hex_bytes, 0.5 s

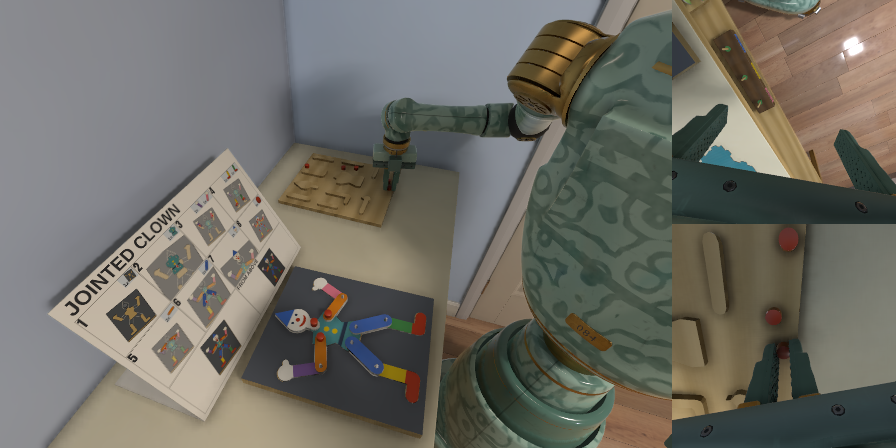R 158 574 762, 0 100 0, 100 0 -7, 13. L 215 425 4, 0 100 0, 53 0 -85, 110. Base. Camera 603, 1 69 72, 100 -1 0

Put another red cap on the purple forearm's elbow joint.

73A7AE669800800800FFF800800800800800800000800800800
